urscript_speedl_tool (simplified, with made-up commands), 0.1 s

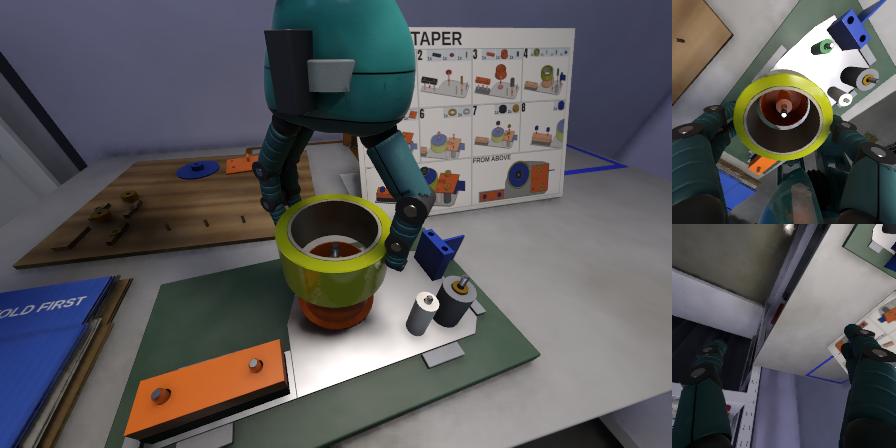R 331 -21 6, 26 94 22, -66 0 75, 126, tips 0 -75 146, 12 74 147, -12 74 147. L 0 130 150, 1 100 -1, 84 -1 -54, 94, tips 0 56 146, 12 -55 147, -12 -55 147. Base. Head 28 40. Camera 254, 0 64 77, 100 0 0

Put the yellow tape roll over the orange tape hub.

right: speedl(in_tool([0.000, 0.000, 0.000, 0.00, 0.00, 0.00]), a=5)
right: rq_move(0)
right: set_thumb([0.000, 0.000, 0.000])
right: set_index([0.000, 0.000, 0.000])
right: set_middle([0.000, 0.000, 0.000])
left: speedl(in_tool([0.005, -0.001, 0.028, 0.00, 0.00, 0.00]), a=5)
left: rq_move(94)
left: set_thumb([0.000, 0.000, 0.000])
left: set_index([0.000, 0.000, 0.000])
left: set_middle([0.000, 0.000, 0.000])
set_base([0.000, 0.000, 0.00])
set_head([0.00, 0.00])
